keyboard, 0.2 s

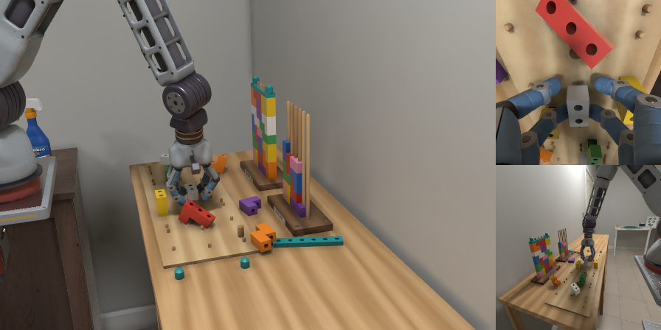R -145 490 1145, -5 97 25, -97 1 -26, 36, tips 19 -26 147, 18 26 147, -18 17 148, -18 -17 148. Camera 1386, -1 35 94, 100 4 0

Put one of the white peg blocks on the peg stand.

> d9 r29 w1 i1 e4 l2 x1
